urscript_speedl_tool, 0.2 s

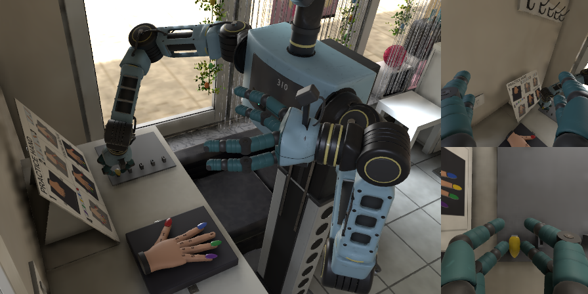R -285 866 934, -21 91 37, 87 0 49, 24, tips 19 -20 131, 19 20 131, -19 15 131, -19 -15 131. L 34 353 480, -93 10 34, 33 -11 94, 112, tips 19 66 131, 19 -66 131, -19 -66 131, -19 66 131. Base. Camera 1804, 4 63 77, 100 -6 0

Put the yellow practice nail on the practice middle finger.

speedl(in_tool([0.000, 0.000, 0.000, 0.00, 0.00, 0.00]), a=5) # right
rq_move(200) # right
set_thumb([0.000, 0.000, 0.000]) # right
set_index([0.000, 0.000, 0.000]) # right
set_middle([0.000, -0.022, -0.002]) # right
set_ring([0.000, 0.019, -0.002]) # right
speedl(in_tool([0.000, 0.000, 0.000, 0.00, 0.00, 0.00]), a=5) # left
rq_move(0) # left
set_thumb([0.000, 0.000, 0.000]) # left
set_index([0.000, 0.000, 0.000]) # left
set_middle([0.000, 0.000, 0.000]) # left
set_ring([0.000, 0.000, 0.000]) # left
set_base([0.000, 0.000, 0.00])
